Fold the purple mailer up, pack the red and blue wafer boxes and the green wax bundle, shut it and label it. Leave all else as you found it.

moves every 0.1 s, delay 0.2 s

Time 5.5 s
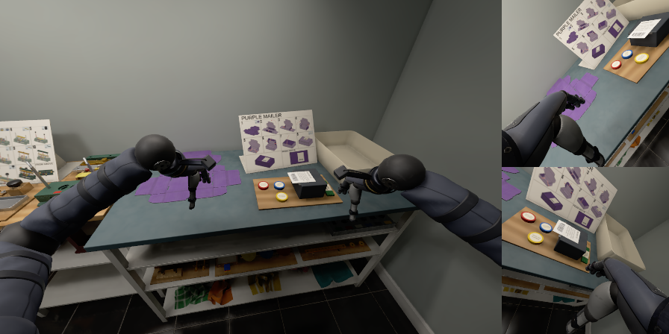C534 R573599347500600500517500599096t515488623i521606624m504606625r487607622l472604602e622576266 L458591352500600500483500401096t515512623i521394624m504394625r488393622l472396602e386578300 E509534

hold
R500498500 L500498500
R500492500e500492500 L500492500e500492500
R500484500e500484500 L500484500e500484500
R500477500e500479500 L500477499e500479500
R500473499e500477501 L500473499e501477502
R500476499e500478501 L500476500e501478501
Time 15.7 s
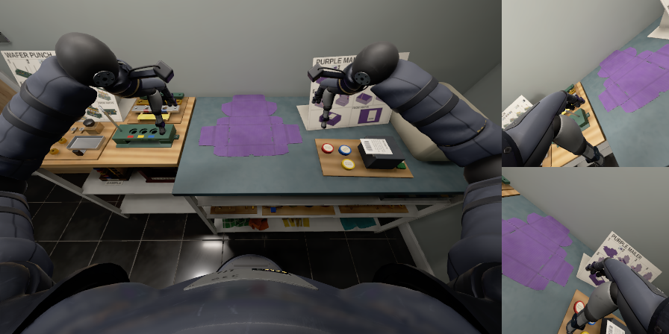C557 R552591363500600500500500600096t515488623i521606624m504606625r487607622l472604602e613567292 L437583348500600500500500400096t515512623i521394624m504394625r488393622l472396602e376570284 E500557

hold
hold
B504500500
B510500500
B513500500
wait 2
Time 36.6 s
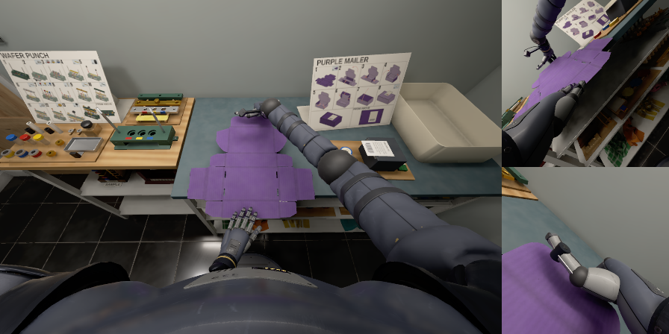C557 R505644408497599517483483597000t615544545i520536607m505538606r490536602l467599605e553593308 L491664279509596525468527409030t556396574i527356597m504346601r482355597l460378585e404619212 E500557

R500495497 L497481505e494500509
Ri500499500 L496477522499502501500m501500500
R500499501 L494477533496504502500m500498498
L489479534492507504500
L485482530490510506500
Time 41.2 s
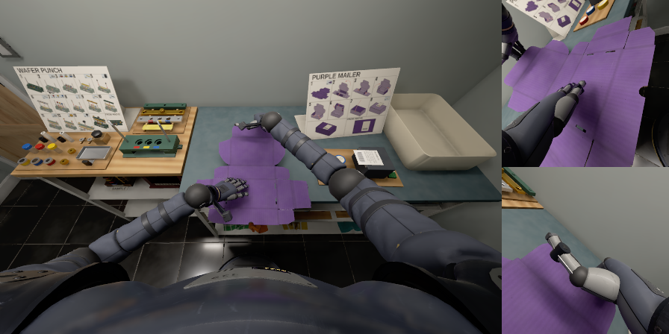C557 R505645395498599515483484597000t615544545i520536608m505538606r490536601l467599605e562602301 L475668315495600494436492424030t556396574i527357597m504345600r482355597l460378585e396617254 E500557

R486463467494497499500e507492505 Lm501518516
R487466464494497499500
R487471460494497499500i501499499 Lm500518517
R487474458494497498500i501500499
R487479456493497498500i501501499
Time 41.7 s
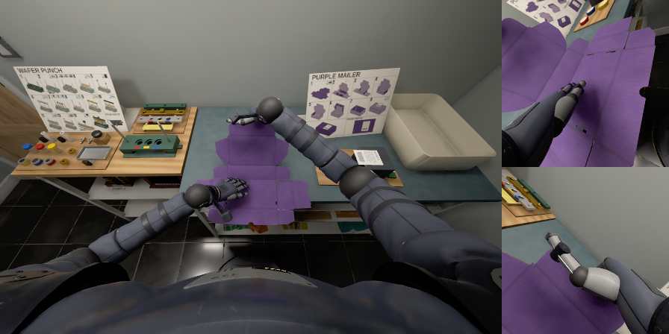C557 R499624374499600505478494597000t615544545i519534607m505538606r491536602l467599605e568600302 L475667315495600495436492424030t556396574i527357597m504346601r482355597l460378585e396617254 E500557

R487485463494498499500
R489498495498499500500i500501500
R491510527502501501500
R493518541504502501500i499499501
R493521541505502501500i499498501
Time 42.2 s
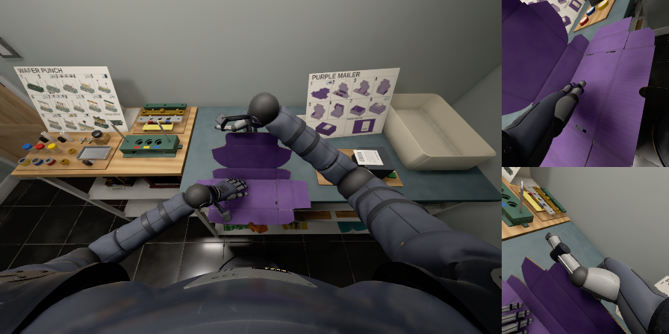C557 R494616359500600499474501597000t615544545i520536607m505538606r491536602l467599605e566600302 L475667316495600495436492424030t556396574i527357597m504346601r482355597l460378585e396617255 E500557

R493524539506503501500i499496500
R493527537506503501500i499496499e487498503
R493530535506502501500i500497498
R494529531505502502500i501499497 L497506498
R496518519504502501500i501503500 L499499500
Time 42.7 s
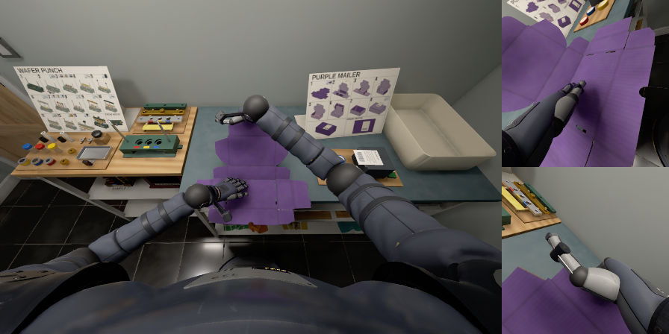C557 R490629381499600507479493598000t615544545i519533608m505538606r491536602l467599605e557599305 L475667316495600495436493424030t556396574i527357597m504346602r482355597l460378585e396617254 E500557

R499506507i501506501 L500489502m500518515
Ri500506502 L500478502m500517514
Ri500501500 L495472502496501502500m499510507
Ri500498500 L480475509496508501500m499494495
L463484515496515501500m500485487
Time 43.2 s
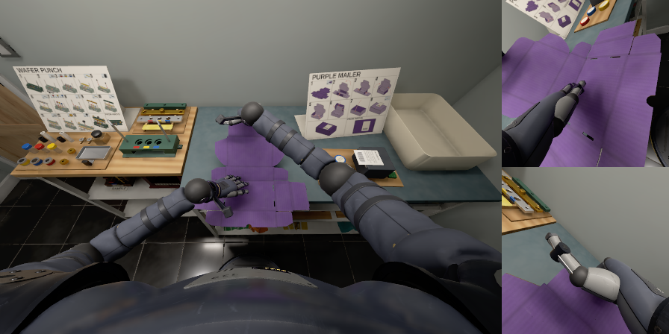C557 R489635388498599511481488598000t615544545i520538607m505538606r491536602l467599605e554599304 L475662316493599491436489424022t556396574i527357597m505362615r482355597l460378585e396616257 E500557

L453491516497518500500m500487490
L450495512498519499500m500491491
L449498507499519499500m500496496
L449500503500519499500
L448502500501519499500
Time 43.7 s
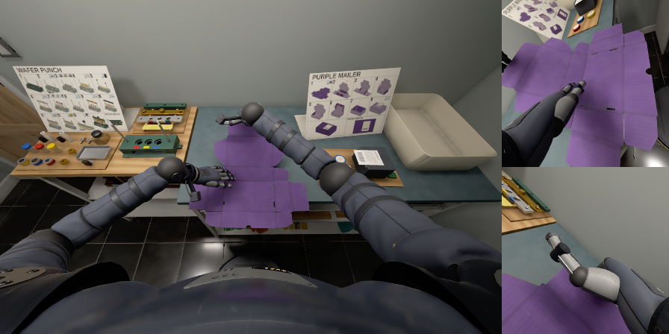C557 R489635388498599512481488598000t615544545i520536607m505538606r491536602l467599605e554599304 L454654322489599489417485447029t556396574i527357597m504348604r482355597l460378585e379599261 E500557

L447504500502519499500
L448507503502519500500
L454511506503517501500
L474516504502510501500
L492521501
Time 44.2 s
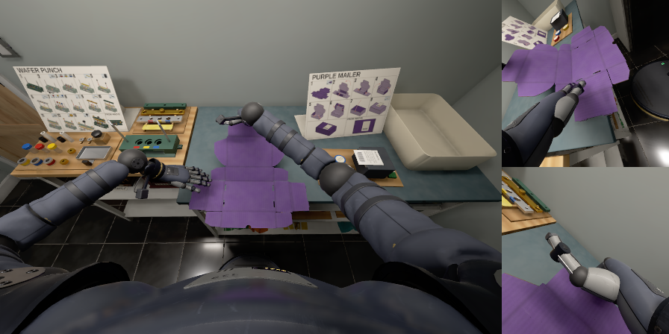C557 R489635388498599512481488598000t615544545i520536607m505538606r491536602l467599605e554599304 L425656324487599496403487478029t556396574i527357597m504347602r482355597l460378585e370587257 E500557

L500522500
L500521499
R500500500 L499520499
Rr499500499 L497518499
L498514498
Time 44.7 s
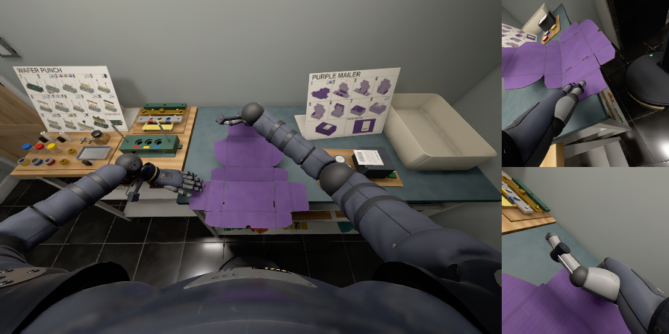C557 R489635388498599512481488598000t615544545i520536607m505538606r491536602l467599605e554599304 L421666325487599498402487483030t556396574i527357597m504346601r482355597l460378585e372591257 E500557

Lm499506508
Lm499507509r500502503
Rr501500500 Li499503503m499508510r500503503
Li499503504m499509511r500503504
Lm499510511
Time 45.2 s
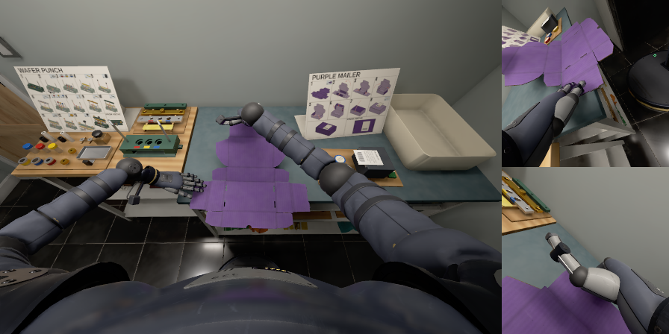C557 R489635388498599512481488598000t615544545i520536607m505538606r490536601l467599605e554599304 L420669326492600500402492483033t556396574i527355595m505341595r482353595l460378585e373593256 E500557

R500501502 Lm499510511r500503503
R500501503r499500500 Li500503504r500502502
Li500503503
Li500502502m499509511r500502503
Lm499510511
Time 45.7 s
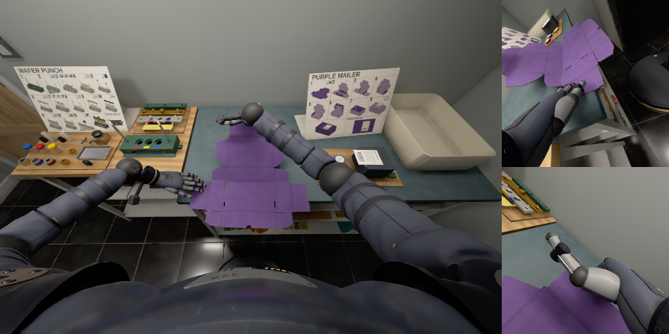C557 R489635388498599512481488598000t615544545i520536607m505538606r490536602l467599605e554599305 L421669326492600501402492483032t556396574i527356596m505343596r482355597l460378585e372593256 E500557

Li500503503m499510512r500503503
R498493491498499500500r501500500 Lm499511513r500501501
R494482475497499500500 Lm498512513r500501501
R492474464496499499500 Lm498513515r500502502
R492472461494499498500i499499499 Li499503503m498514515
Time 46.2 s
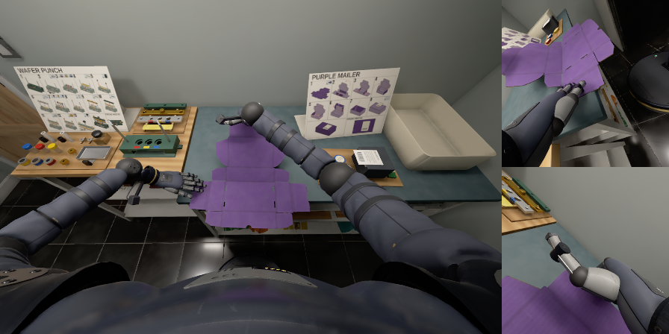C557 R488634387498599511481489597000t615544545i520536607m505538606r490536602l467599605e554599304 L421669326492600501402492483031t556396574i527357596m505343597r482355597l460378585e372593256 E500557

R491474460493498498500i499498499e502497502 Li499503503m498515516
R490476459494497499500 Li499503503m499516516
R491480458494497499500i499497498 Li500502503m499517517
R491485456493497498500i500498498e497500500 Lr501501501
R490489454493497498500i501498498e502492506 Lm498518517
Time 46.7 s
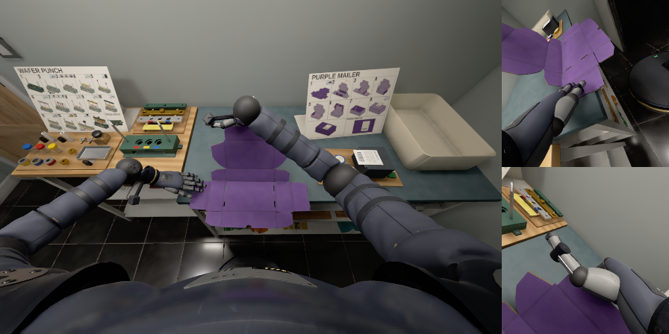C557 R484618363499600502477498597000t615544545i519535608m505538606r491536602l467599605e556600304 L421668326493600501402493483030t556396574i526358597m504344599r482356598l460378585e372593256 E500557

R490492453494498498500i501499499e508484511 Li500501502m499518518
R493498453494498498500i501501499e510481512 Lm499519518
R495502453494497498500i500502500e510481512
R496507453493497498500i500503501e508482511 Li499501501m498520518
R497512454493497498500i500502502e506482510 Lm498520519
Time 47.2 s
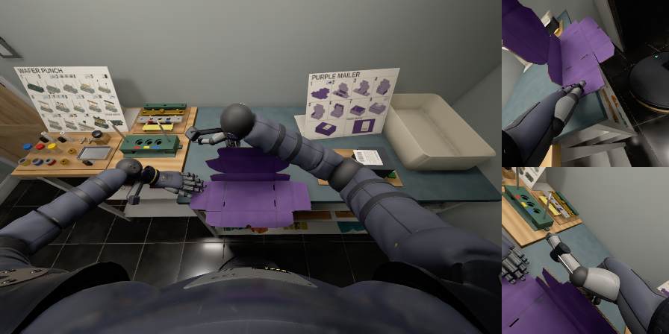C557 R480614339502600493473508596000t615544545i520534606m505538606r491536602l467599605e559595307 L421668326493600501402493483030t556396574i527357598m505344599r483356598l460378585e372593256 E500557

R497516456494497498500i499500502e504482509 Lm498521519r500499499
R498520457494498498500i499497501e501486507 Li500500499
R498525459494498498500i499495499e497499501 Li500499498
R498528461494497499500i499494496e494514493 Lm499521519
R498532464494497498500i500495495e495522489 Li500499497m499522519
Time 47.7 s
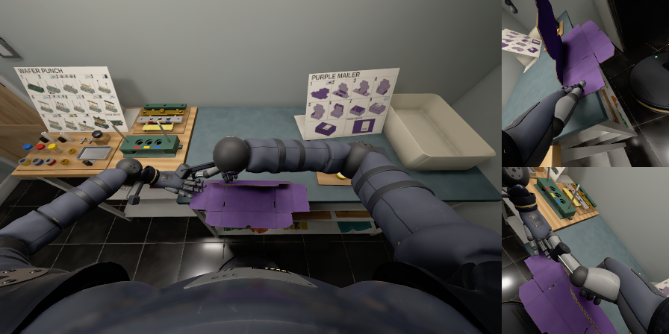C557 R479621314506598483469518593000t615544545i519537609m505538606r491536602l467599605e562586312 L421668326493600501402493483029t556396574i526359600m504345600r483356598l460378585e372593256 E500557

R498535467493498498500i501498496e494522488 Li500498497
R498539470493499498500i501503499e496522487 Li500498496
R499541474492500497500i501506502e497522485 Li501498496m499522519
R499532482494500497500i501507504e498516488 Li501498495
R499515493i500504504m501500499 Li501497494m499523519
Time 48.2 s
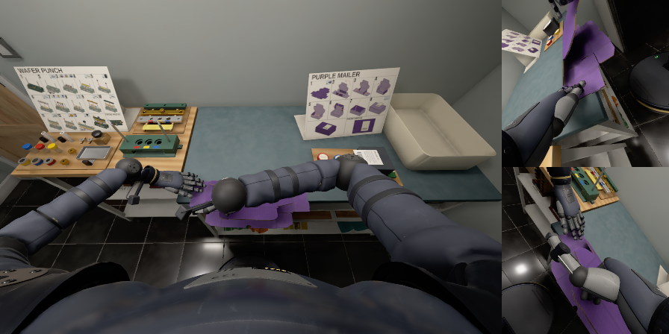C557 R478638293510596472466530589000t615544545i520531603m505538606r491536602l467599605e559596307 L421668326493600501402494483029t556396574i526359600m504346601r483356598l460378585e372593256 E500557

Ri500500502 Li501496493
Ri499498500 Li500499499m499523520
Rm500500501 Li500501502
Rm500500502 Li499502504
Rm499500503 Lm499524520
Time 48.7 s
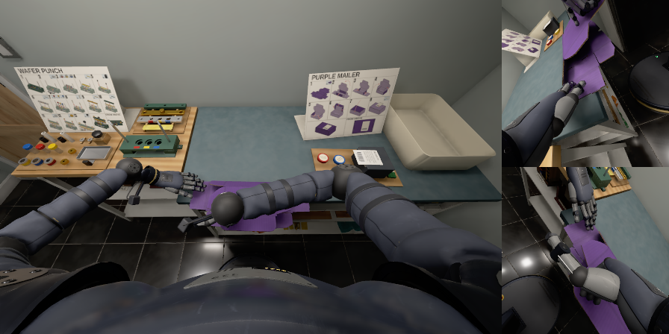C557 R478646288513594468467535588000t615544545i520537608m506537604r491536602l467599605e558600304 L421668326493600501402493483031t556396574i527354593m504346601r483356598l460378585e372593256 E500557

R498501502m499501503 Lm499524521
Lm499525521
Rm499502500
Rm500502499
Rm500503498 Lm499525521
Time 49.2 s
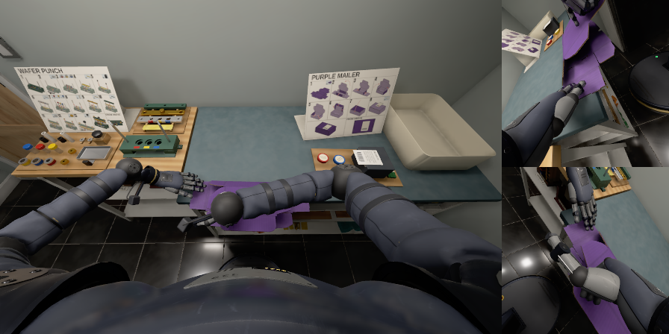C557 R478646288513594468467535588000t615544545i519536607m505537607r491536602l467599605e558600304 L421668326493600501402493483030t556396574i526356597m504346601r483356598l460378585e372593256 E500557

Rm501502498l500493503
Rl497491504 Lm499526521
Rm501500501l496487504
Rm501499503l496487504
Rm501497501l497487503 Lm499526521
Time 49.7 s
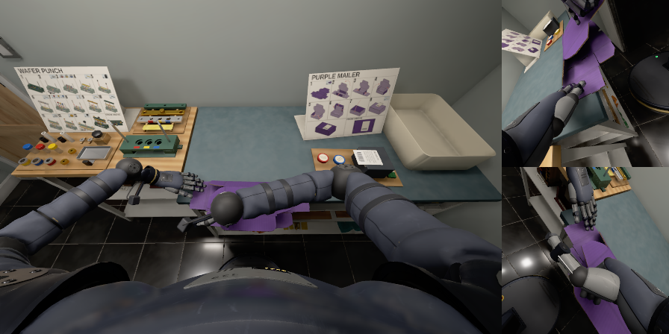C557 R478646288513594468467535588000t615544545i519536607m506539603r491536602l465590609e558600304 L421668326493600501402494483030t556396574i526356597m504346601r483356598l460378585e372593256 E500557

Rm500498502l498487502 Lm499526521
Rm499499500l499487501
Rm499501500l500487501
Rl500487500
Rl501487499
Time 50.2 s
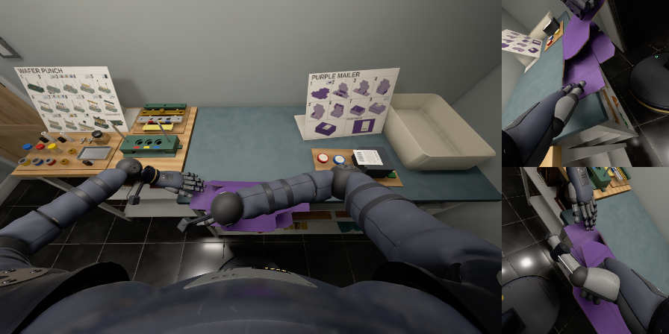C557 R478646288513594468467535588000t615544545i519536607m505537605r491536602l461571612e558600304 L421668326493600501402494483030t556396574i526356597m504346601r483356598l460378585e372593256 E500557

Rl502487499
Rl505489498 Lm499526522
Rl507490498
R500500504l504497499
R502498514502500502500l502499499 Lm499526521
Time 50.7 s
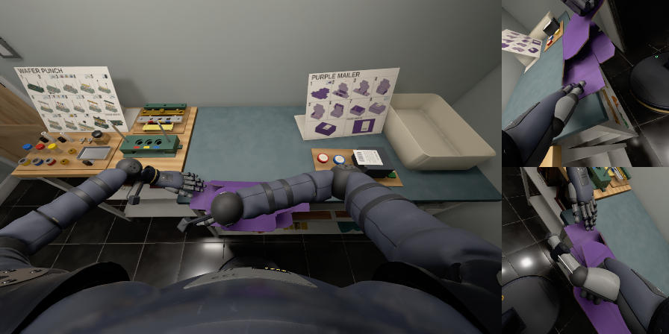C557 R478646288513594468467535588000t615544545i519536607m505538605r491536602l465553611e558600304 L421668326493600501402494483030t556396574i526356597m504346601r483356598l460378585e372593256 E500557

R505497524505500502500l500501499
R506497528506500502500l500500499
R504499529505500502500l501498499 Lm499525520
R503503529503500501500i501500501l501497498
R501507529l501497498e507492504 Lm499525520
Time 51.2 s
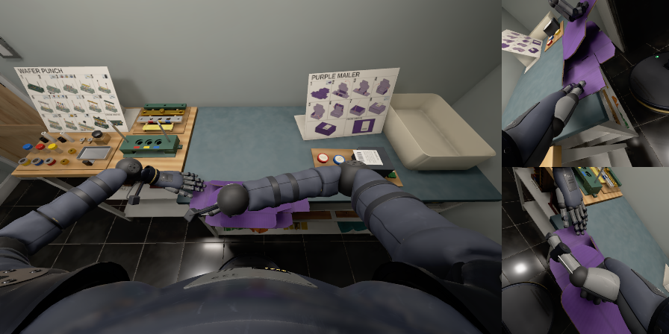C557 R480645298510596474466528590000t615544545i519535607m505538605r491536602l468551609e562598305 L421668326493600501402494483029t556396574i526356597m505347602r483356598l460378585e372593256 E500557

R500509529l501498498e505493504
R500511529i500501502l501497498e504496502
R500511529i499502502l501497498e503498501
R500511529l501497498e502497502
R500512528i500503501l501498498e500498502
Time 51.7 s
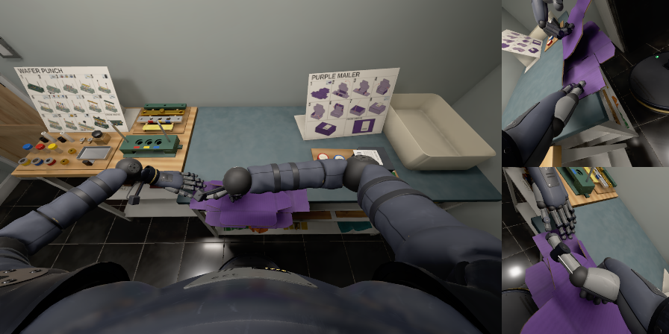C557 R481649313510596476466526590000t615544545i520535608m505538605r491536602l470546606e566594307 L421668326493600501402494483030t556396574i526356597m504347602r483356598l460378585e372593256 E500557

R500513525i500503500l501498498e499500500
R499513514i501502499l501498498e499502498
R499513504l501498498e499504497
R499513499i501501501l501499498e500506497
R499514498i501501503l501499498e500506497 Lm498525520
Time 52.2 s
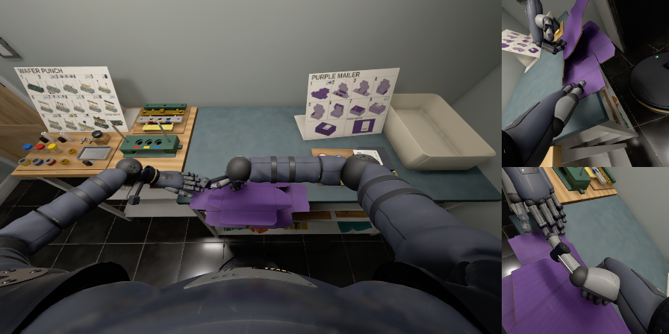C557 R481655324509597476466526590000t615544545i520535604m505538605r491536602l471542602e566594307 L421668326493600501402494483030t556396574i526356597m505347602r483356598l460378585e372593256 E500557

R499516498i500500503l501499498
R500518496m500503504l501498497
R500519494i499503505m500506507l501498497
R501520493i500507507m499509509l501498497
R501519493i500510509l501499497 Lm499524519
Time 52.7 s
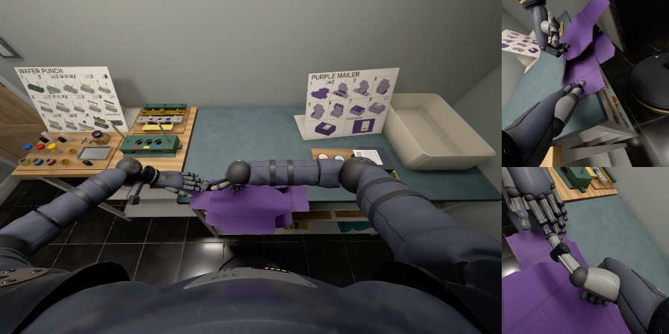C557 R480658324509597477466524591000t615544545i520531604m506533599r491536602l473539598e565596306 L421668326493600501402494483029t556396574i526356597m504347602r483356598l460378585e372593257 E500557

Rm499509510l501499497 Lm500524519
Ri499510508m501509510
hold
hold
R501517495i499510507
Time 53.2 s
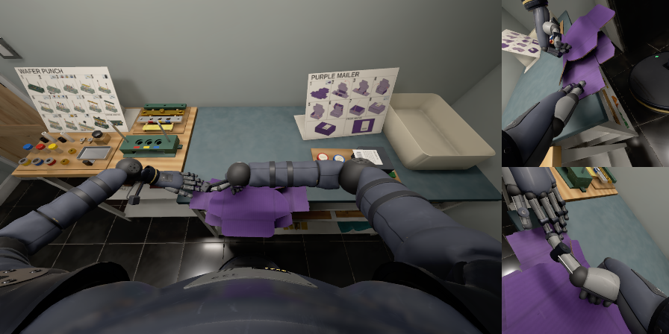C557 R480659324509597478465524591000t615544545i521532606m504533598r491536602l474538594e565596306 L421668326493600501402494483029t556396574i526356597m504347602r483356598l460378585e372593257 E500557

R501519495
R501520494 Lm501524519
R501520494
hold
Lm501524520
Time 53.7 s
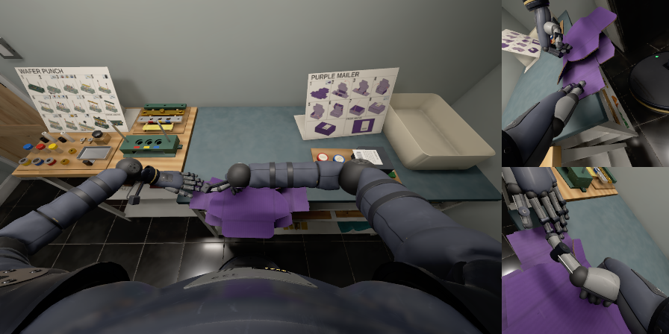C557 R480660324508597478465523591000t615544545i520533606m504533598r491536602l474538594e565597306 L421668326493600501402493483029t556396574i526356597m504347602r483356598l460378585e372593257 E500557

hold
Lm501524520
hold
hold
R501518495
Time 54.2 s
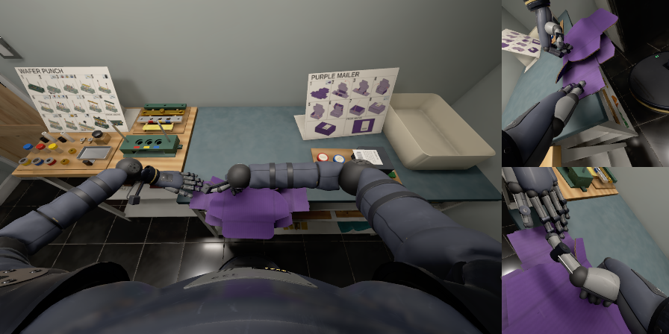C557 R480660323508597478465523591000t615544545i520533606m504533598r491536602l474538594e565597306 L421668326493600501402493483030t556396574i526356597m504346602r483356598l460378585e372593257 E500557

R501519495
R500519495
R501519495m501509510 Lm502524520
hold
hold
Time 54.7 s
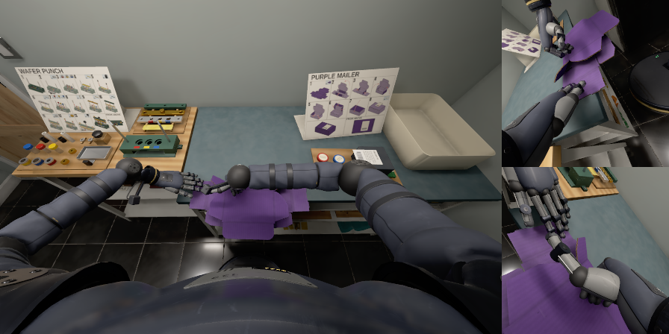C557 R480661323509597478465523591000t615544545i520533606m504533598r491536602l474538594e565597306 L421668326493600501402493483030t556396574i526356597m504347602r483356598l460378585e372593257 E500557

R501518496
Lm501524521
hold
Ri500509506 Lm501525521
Lm501523520
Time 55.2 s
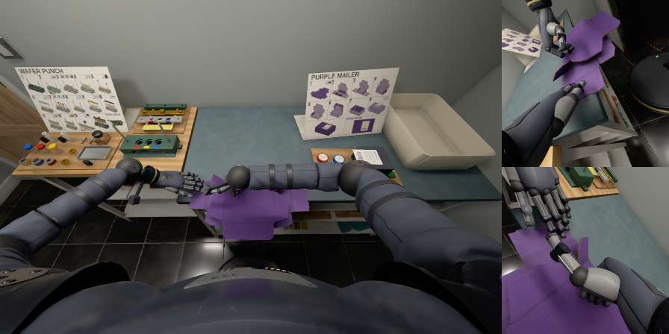C557 R480661323508597478465523591000t615544545i520533606m507533598r491536602l474538594e565597306 L421668327493600501402493482030t556396574i526356597m504346602r483356598l460378585e372593257 E500557

hold
R502518496i501510507 Lm501523519
R501519496
R501519496i501510508 Lm501523519
R502519496i502510508 Lm501524519
